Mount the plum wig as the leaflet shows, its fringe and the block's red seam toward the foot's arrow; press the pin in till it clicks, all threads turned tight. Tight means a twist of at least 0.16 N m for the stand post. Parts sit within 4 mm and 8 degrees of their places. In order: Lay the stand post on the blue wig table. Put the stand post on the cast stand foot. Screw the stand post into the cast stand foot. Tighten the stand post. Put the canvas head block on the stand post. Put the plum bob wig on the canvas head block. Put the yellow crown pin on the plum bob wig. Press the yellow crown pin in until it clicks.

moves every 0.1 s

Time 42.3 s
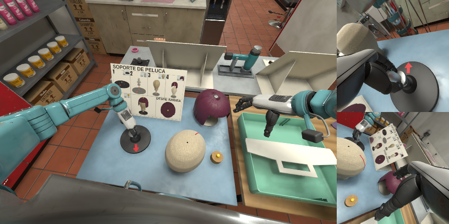C554 R568595309500600500443500582096t515488623i521606624m504606625e628562236 L453653330499600500422499562029t516475624i521431625m504431626e407578294 E510554

L501500499501445499500
L500500500501445499500e460495468
L500500500501447499500
L501500499501452499500
L502500499501456498500e482498476
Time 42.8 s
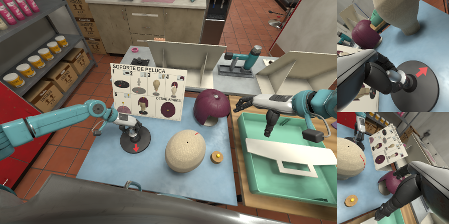C554 R568595309500600500443500582096t515488623i521606624m504606625e628562236 L453653330498600500403498474029t516475624i521431625m504431626e388576279 E510554

L503500499501458498500e491511471
L503499499501459498500e500527463
L503499500501458499500e512540455
L501500501501452500500
L499500501501447500500
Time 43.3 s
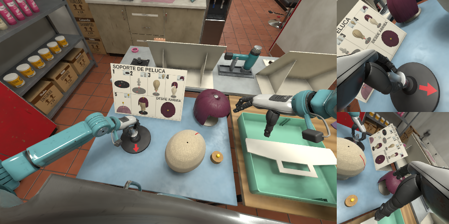C554 R568595309500600500443500582096t515488623i521606624m504606625e628562236 L454653330500600500451500413029t516475624i521431625m504431626e391590260 E510554

L499500502501444500500
L499500501500444501500t500496500i500502500m500504500
L500500501500444501500t500495500i500504500m500505500
L500500500500444501500t500495500m500506500
L500500500500444501500t499500500i500504500m500506500e557514510
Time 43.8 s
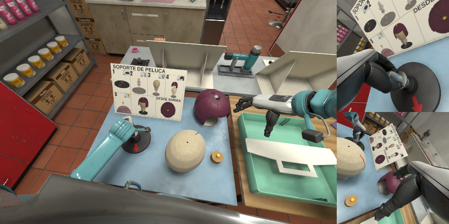C554 R568595309500600500443500582096t515488623i521606624m504606625e628562236 L454653330501600500547499412022t515472625i521435625m504436626e421609247 E510554

L501500500500450501500i500504501m500506500e535504527
L501499501500469501500t500501500i500504501m500506500
Li500505500m500501500
Li500508499m500500499e500499504
L501500499500500501500t501496499i500504499m500503498
